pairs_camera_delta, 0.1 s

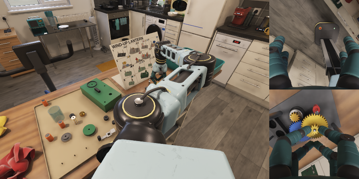R 148 -56 808, 0 75 66, -100 -5 6, 11, tips 19 -12 130, 19 15 130, -19 5 130, -19 -7 130. L -303 395 -22, 0 75 66, 12 -65 75, 112, tips 19 66 131, 19 -66 131, -19 -66 131, -19 66 131. Base. Head -83 41. Camera 565, 0 -75 -66

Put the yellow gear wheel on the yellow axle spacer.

R: position x=+0 y=+0 z=+0 grip=+6 thumb thumb_x=+0 thumb_y=-4 thumb_z=+0 index index_x=+0 index_y=+4 index_z=+0 middle middle_x=+0 middle_y=+4 middle_z=+0 ring ring_x=+0 ring_y=-4 ring_z=+0 | L: position x=+0 y=+0 z=+0 | base forward=+0 left=+0 turn_left=+0.0
